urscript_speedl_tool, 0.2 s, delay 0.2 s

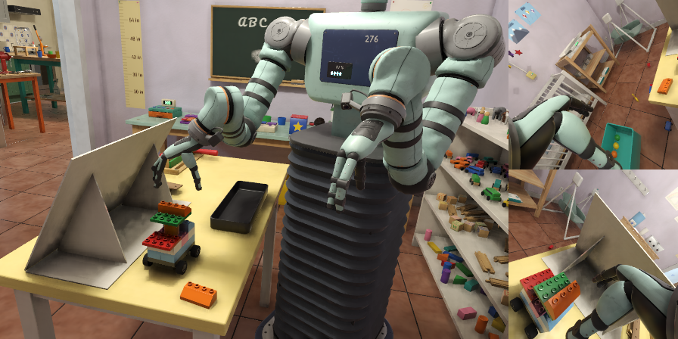R -153 286 686, 1 100 -1, -100 1 8, 79, tips 13 -6 104, 18 85 105, 3 85 105. L 155 197 471, 0 100 0, 61 0 79, 81, tips 13 10 103, 18 -89 104, 3 -90 105. Base. Camera 457, 2 33 94, 100 -5 0

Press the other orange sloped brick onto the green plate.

speedl(in_tool([-0.126, -0.047, -0.013, 0.00, -0.04, -1.39]), a=5) # right
rq_move(14) # right
set_thumb([0.000, 0.000, 0.000]) # right
set_index([0.000, 0.000, 0.000]) # right
set_middle([0.000, 0.000, 0.000]) # right
speedl(in_tool([0.002, 0.000, 0.000, 0.00, 0.00, 0.00]), a=5) # left
rq_move(0) # left
set_thumb([0.000, 0.000, 0.000]) # left
set_index([0.000, 0.000, 0.000]) # left
set_middle([0.000, 0.000, 0.000]) # left
set_base([0.000, 0.000, 0.00])
